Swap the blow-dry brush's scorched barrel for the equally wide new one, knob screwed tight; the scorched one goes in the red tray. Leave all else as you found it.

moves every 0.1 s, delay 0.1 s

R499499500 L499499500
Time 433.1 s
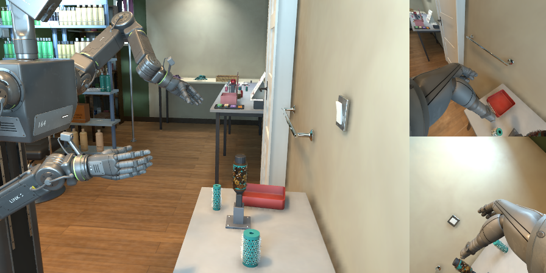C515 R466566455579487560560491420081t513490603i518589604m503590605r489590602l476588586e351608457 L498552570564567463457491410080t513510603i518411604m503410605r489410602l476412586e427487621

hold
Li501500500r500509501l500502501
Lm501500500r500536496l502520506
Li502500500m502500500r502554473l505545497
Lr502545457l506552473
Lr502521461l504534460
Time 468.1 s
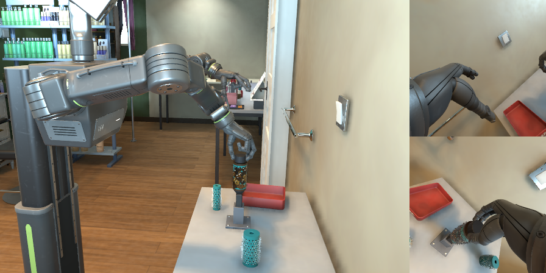C515 R535588513499600500600501507027t514520605i520558605m505560606r492533555l482533550e485516445 L536548580533588467416544532080t513511603i520411604m505411605r492466556l482467550e441535642

R499498499501434500500t499519494i499491497m500488496l501501498
R500498499501438499500t498519494i499491498r500500498
R501498499502439499500i499492498r500500498l500500498
R500498499502438500500r500500498l500500498
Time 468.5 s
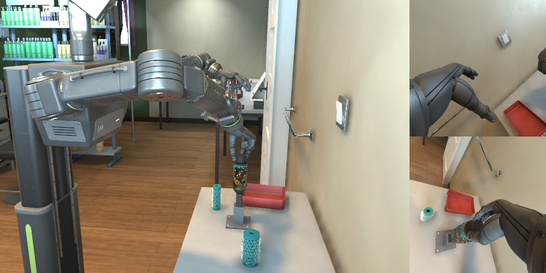C515 R534588513499600498573502568024t515522604i520556604m504560605r492533552l483533547e483520435 L536548580533588467416544532080t513511603i520411604m505411605r492466556l482467550e441534642

R499498499502434501500
R498498499503434501500t498515496i499494499m501491498r500500499
R498498500503453501500t499505499i500498500m500497499
R498498501503479500500t500499500i500501500m500501500r500500501l500500501
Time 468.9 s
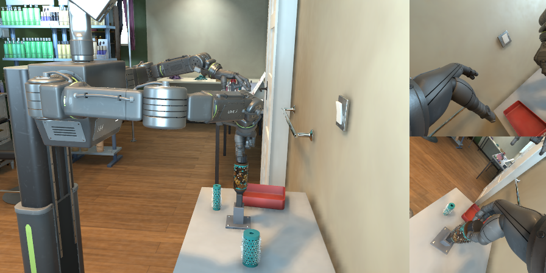C515 R535588513500600498500502600024t515522604i520556605m505560605r492533550l482533545e485537439 L536548580533588467416544532080t513511603i520411604m505411605r492466556l482467550e441534642

R498499500501516500500t500499500i500501500e496495487
R498499499500544500500t500499500i500502500m500502500
R498499499500559500500t500499500i500503500m500503500
R498499500501562500500t500498500i500503500m500503500e492452484
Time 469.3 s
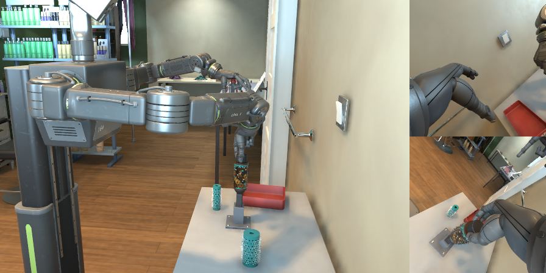C515 R535588513500600499492501600028t515519605i520557605m505561605r492533551l482533546e485537438 L537548580533588467416544532080t513511603i520411604m505411605r492466556l482467550e441535642

R499499500502560499500
R498499500502558500500t499498500m500499500e497458507
R497498500501558500500
R499498500501563499500r500500501l500500501
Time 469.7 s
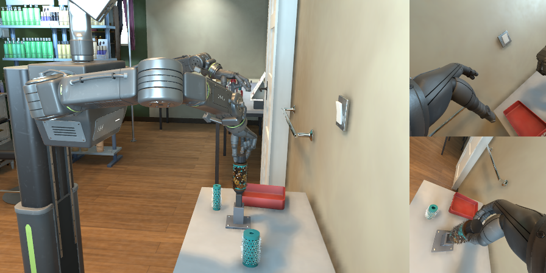C515 R535588513500600499565501576033t515517605i521561605m505564605r492533551l482533546e482521435 L537548580533588467416544532080t513511603i520411604m505411605r492466556l482467550e441534642

R501497500501567498500t499499500i500501500r500500503
R501498500501571498500l500500501e510495544
R501498500500567498500t498504500i499497500m501497500r500501503l500499503e508491552
R500498500499546499500t498505500i499496500m501495500
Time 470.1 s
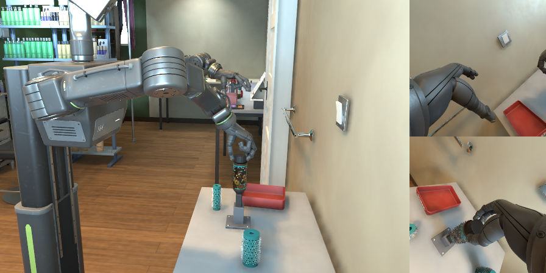C515 R535588513499600500599501511034t514516605i521561605m505563605r492533553l482533547e485518444 L536548580533588467416544532080t513511603i520411604m505411605r492466556l482467550e441534642

R499498500499517499500t499505500i500496500m501495500
R498499499500481500500t501502499i500501500m500499499e497496487
R498499498500454500500t502511498i500497500m499495498r500500499l501501499
R497499497500437500500t502518495i499493498m499492497r500500497l501500498e492501459
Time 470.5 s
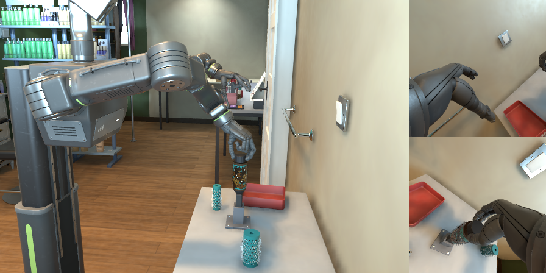C515 R535587514500600500598500481029t512518605i520559605m506561606r492534555l482532550e485515452 L537548580533588467416544532080t513511603i520411604m505411605r492466556l482467550e441535642

R497499498500431500500t501521494i499491498m500490497
R498499498500433500500m500489497l500500498
R500498499501438500500i499491498m500488496r500500498l500500498
R501498499502441499500t499518494r500500498
